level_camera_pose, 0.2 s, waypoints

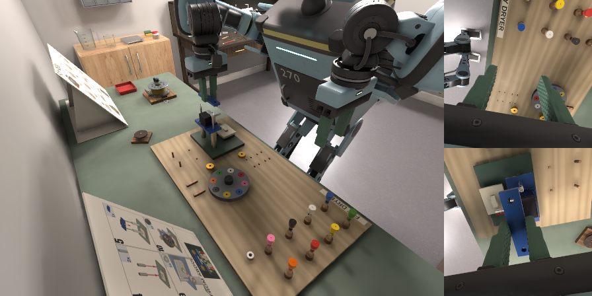R -51 323 639, -1 100 0, -82 -1 -57, 21. L 222 296 388, 0 100 0, -83 0 -56, 54. Base. Camera 522, -2 64 77, 100 3 0
R487581410499600500418499443021 L555574347500600500417500444054 B500500500

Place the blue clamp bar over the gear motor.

R483583412499600501417499444000 L556574347500600499418500443054
